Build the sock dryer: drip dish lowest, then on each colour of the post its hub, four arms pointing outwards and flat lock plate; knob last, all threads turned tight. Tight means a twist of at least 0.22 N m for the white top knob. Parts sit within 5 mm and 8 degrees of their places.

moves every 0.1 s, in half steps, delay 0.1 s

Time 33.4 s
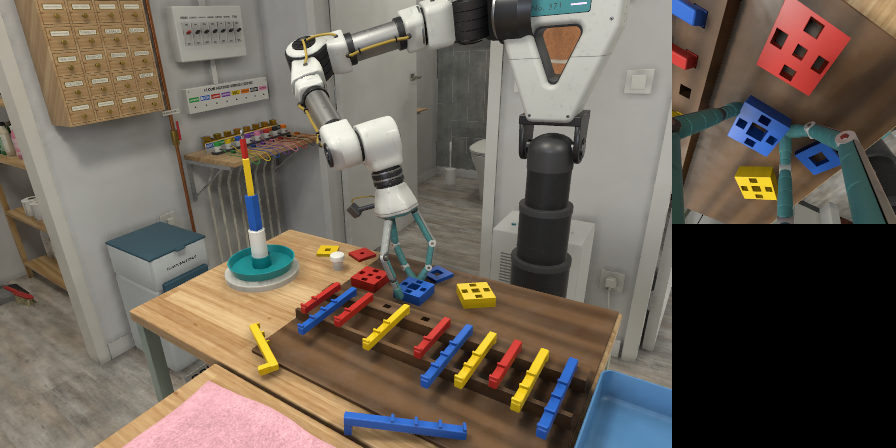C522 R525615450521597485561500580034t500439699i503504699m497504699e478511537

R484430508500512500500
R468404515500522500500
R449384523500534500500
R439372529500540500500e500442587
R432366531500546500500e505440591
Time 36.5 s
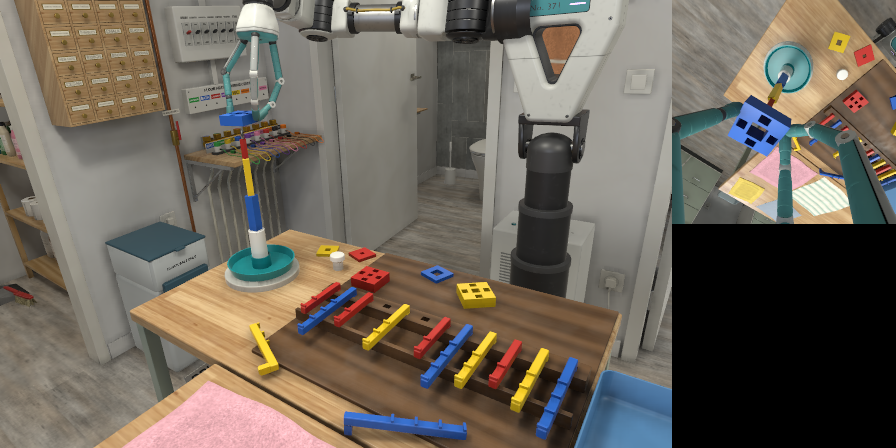C522 R451533479488597477589500454035t500439699i503504699m497504699e485487578

R503534500
R503540500
R503546500
R504554501
R504558501
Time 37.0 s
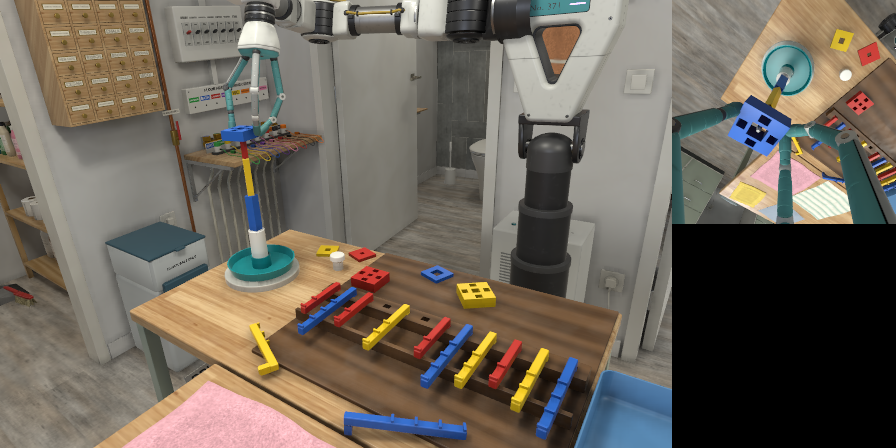C522 R451541479488596477589500454035t500439699i503504699m497504699e486488579

R504558501
R504560501
R503562500
R503566500
R504568501
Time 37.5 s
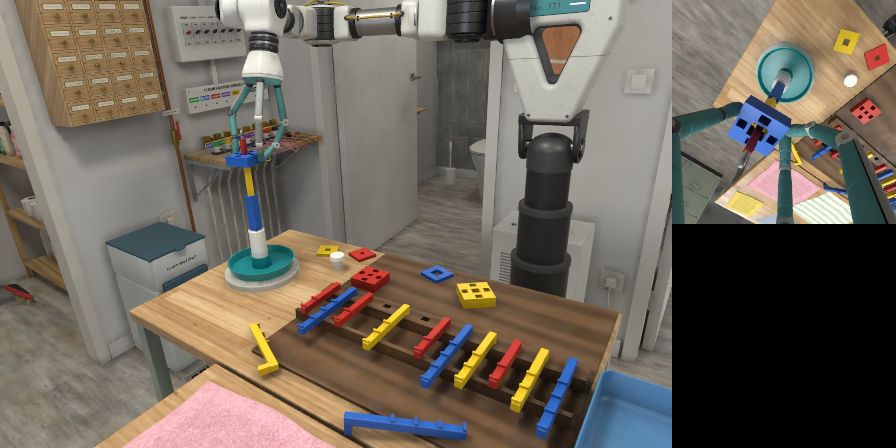C522 R451555479488596477589500454035t500439699i503504699m497504699e486491581

R504568501
R504564501
R504552501
R504542501
R504544501
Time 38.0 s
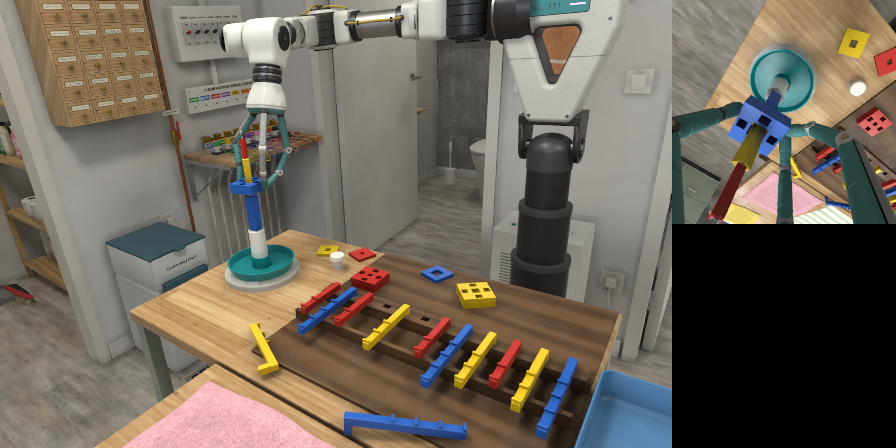C522 R451570479488596477589500454035t500439699i503504699m497504699e486493581

R503552500
R503562500e495504493
R503564500
R504560501
R504554501
